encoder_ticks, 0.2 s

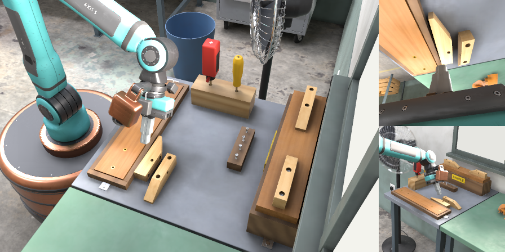R joints 2 -2 113 -34 66 92, 634 -131 89, 8 -51 -85, 99 17 0, 0. Camera 1087 -575 800, -39 56 -73, 84 54 -3
2068,2025,3334,1663,2803,3091,0

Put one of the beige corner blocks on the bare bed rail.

2071,2050,3311,1663,2803,3094,38
